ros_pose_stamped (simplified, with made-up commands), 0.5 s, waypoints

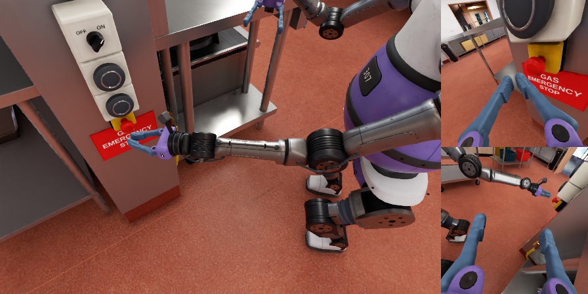R 500 -145 951, 10 89 -44, 99 -10 1, 100. L 801 292 792, 98 0 -18, 0 -100 0, 5. Camera 486 700 1389, 9 -59 -80, -98 -20 4
right_pose: {position: {x: 0.5000, y: -0.1451, z: 0.9512}, orientation: {x: -0.629, y: -0.570, z: -0.395, w: 0.352}}
right_gripper: {position: 0.1000}
left_pose: {position: {x: 0.8010, y: 0.2923, z: 0.7923}, orientation: {x: -0.767, y: -0.001, z: -0.642, w: 0.000}}
left_gripper: {position: 0.0055}

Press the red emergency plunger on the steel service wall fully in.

right_pose: {position: {x: 0.5000, y: -0.1450, z: 0.9512}, orientation: {x: -0.629, y: -0.570, z: -0.395, w: 0.352}}
left_pose: {position: {x: 0.8218, y: 0.2716, z: 0.7911}, orientation: {x: -0.767, y: -0.001, z: -0.641, w: 0.000}}
left_gripper: {position: 0.0077}
